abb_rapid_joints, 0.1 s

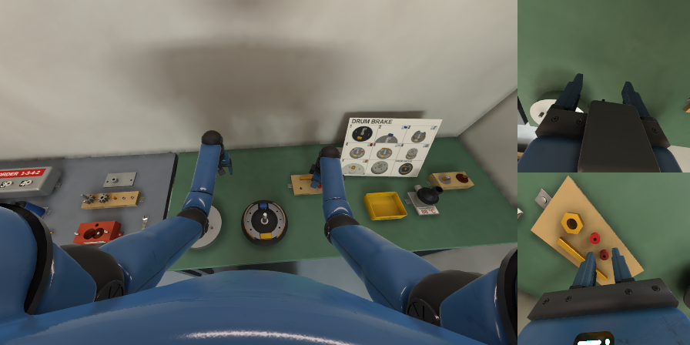R joints 3 25 62 0 -87 -71, 583 -242 912, 0 0 -100, -92 38 0, 31. L joints -1 24 74 0 -98 13, 579 208 968, 0 0 -100, 21 -98 0, 74. Torso joints 836. Base. Camera 99 4 1747, 53 3 -85, 6 -100 0
T_ROB_R: MoveAbsJ [3.1,25.2,62.1,0.2,-87.4,-70.5], vmax, fine, tool0;
T_ROB_R: g_MoveTo 30.9;
T_ROB_L: MoveAbsJ [-0.7,24.0,74.1,0.2,-98.4,12.6], vmax, fine, tool0;
T_ROB_L: g_MoveTo 74.0;
Set_torso [835.5];
Set_base [0.0,0.0,0.0];

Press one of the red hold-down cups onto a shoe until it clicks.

T_ROB_R: MoveAbsJ [3.1,25.3,62.0,0.2,-87.3,-70.5], vmax, fine, tool0;
T_ROB_L: MoveAbsJ [-0.7,24.0,74.1,0.2,-98.3,12.7], vmax, fine, tool0;
